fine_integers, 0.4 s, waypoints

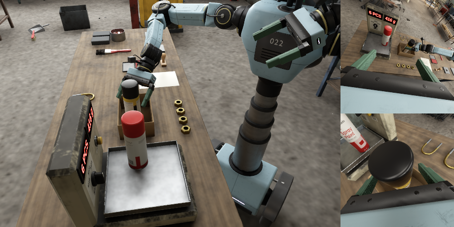R 479 -398 129, 79 12 -61, 15 -99 0, 110. L 393 35 433, 48 -72 -51, -76 -62 16, 110. Camera 1009 189 705, -62 -46 -64, -60 80 0
47899,-39793,12895,-27521,-2079,-13624,10964,39283,3522,43270,21552,-9059,11116,11000

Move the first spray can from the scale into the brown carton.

45733,-40253,14668,-27524,-2067,-13625,10964,39275,3544,43289,21552,-9059,11117,11000
